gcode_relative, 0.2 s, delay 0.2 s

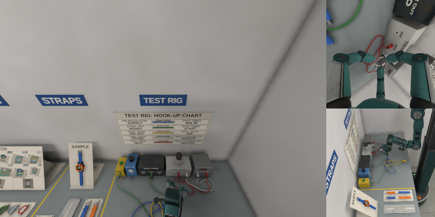R 408 -83 891, 67 -29 -69, 60 -33 73, 30, tips 0 -24 137, 20 12 137, -20 12 137. Base. Head 0 33. Camera 119 0 1668, 84 0 -55, 0 -100 0

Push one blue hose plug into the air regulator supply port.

G91 G1 X-13.2 Y8.9 Z-2.7 A0.8 B0.6 C-8.2 S30.4
